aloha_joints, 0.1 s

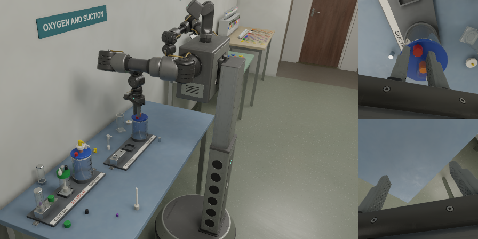R joints 109 53 -119 133 -72 -1 -65, 389 -339 283, 0 0 -100, 78 -63 0, 98. L joints 91 12 -113 116 -69 -9 73, 405 95 200, 0 0 -100, 87 -49 0, 27. Torso joints 890. Base. Camera -400 1608 1052, 30 -84 -46, -93 -36 6
[1.593, 0.203, -1.965, 2.033, -1.209, -0.153, 1.281, 0.25, 1.898, 0.928, -2.080, 2.314, -1.263, -0.016, -1.129, 0.89, 0.890, 0.000, 0.000, 0.000]

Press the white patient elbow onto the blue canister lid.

[1.642, 0.218, -1.937, 2.034, -1.224, -0.093, 1.233, 0.25, 1.897, 0.928, -2.080, 2.313, -1.262, -0.016, -1.129, 0.89, 0.889, 0.000, 0.000, 0.000]
